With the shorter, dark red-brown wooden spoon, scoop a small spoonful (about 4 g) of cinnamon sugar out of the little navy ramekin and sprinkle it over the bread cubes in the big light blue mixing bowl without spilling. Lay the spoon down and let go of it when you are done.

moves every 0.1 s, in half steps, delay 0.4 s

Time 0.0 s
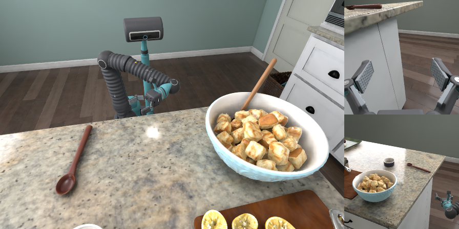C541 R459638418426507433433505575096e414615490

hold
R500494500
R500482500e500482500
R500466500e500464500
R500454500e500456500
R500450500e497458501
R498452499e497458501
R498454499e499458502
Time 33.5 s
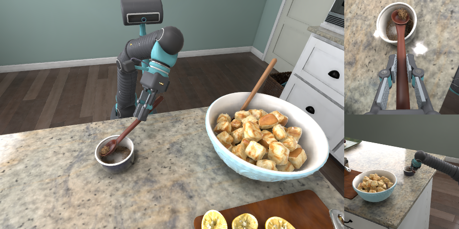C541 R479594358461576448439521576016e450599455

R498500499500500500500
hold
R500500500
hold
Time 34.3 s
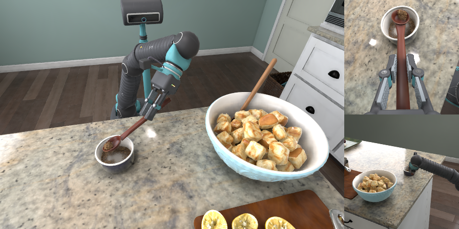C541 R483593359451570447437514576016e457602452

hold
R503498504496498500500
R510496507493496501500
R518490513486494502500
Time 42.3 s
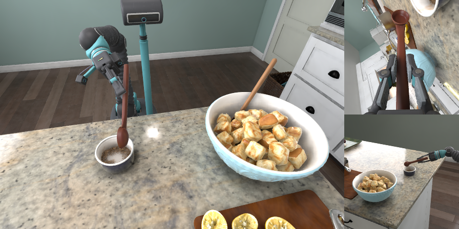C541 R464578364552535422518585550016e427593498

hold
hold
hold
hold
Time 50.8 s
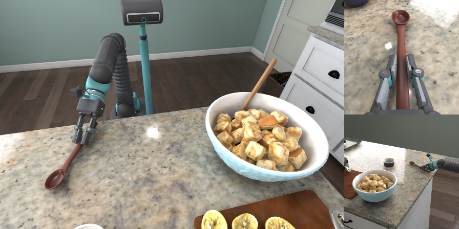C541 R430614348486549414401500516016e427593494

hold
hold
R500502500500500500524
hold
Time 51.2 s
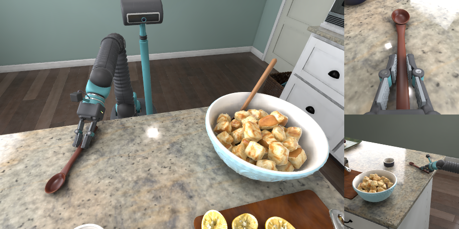C541 R430616347486549414401500516016e428593493

hold
hold
hold
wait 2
R500494500
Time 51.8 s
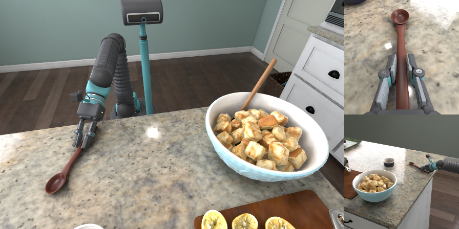C541 R430616347486549414401500516023e428593493

R500486504500500500540
R503472512500500500540
R503456521500500500540
R503444535500500500540
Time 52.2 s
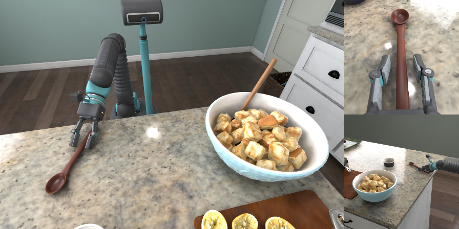C541 R430616347486549414401500516040e428593493

R504436551500500500540
R506440561500500500524
R504446564
R501462554
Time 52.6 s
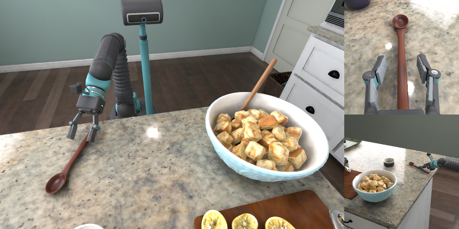C541 R431609350486549414401500516063e427593494

R500476538
R500490518
hold
hold
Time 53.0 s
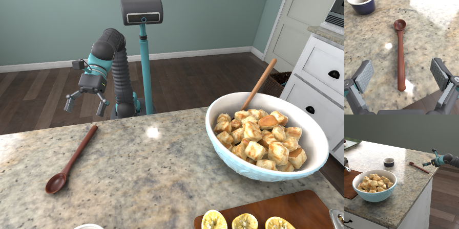C541 R432597363486549414401500516096e425594504

hold
hold
hold
hold
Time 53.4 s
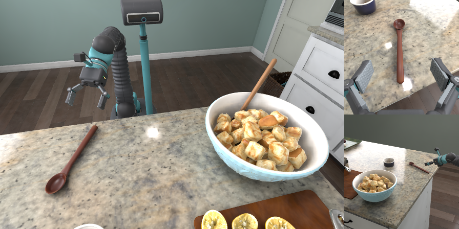C541 R432595367486549414401500516096e425595507

hold
hold
hold
hold
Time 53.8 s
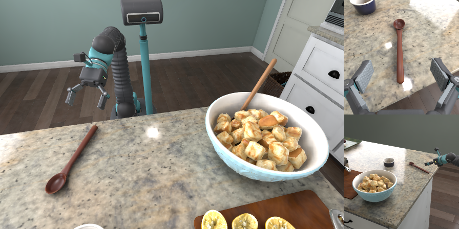C541 R432595367486549414401500516096e425595507

hold
hold
hold
hold
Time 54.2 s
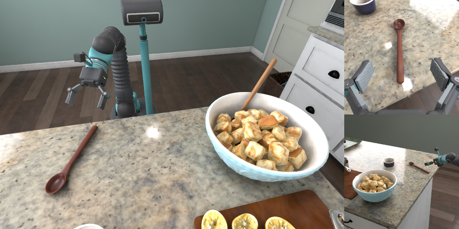C541 R432595367486549414401500516096e425595507

done
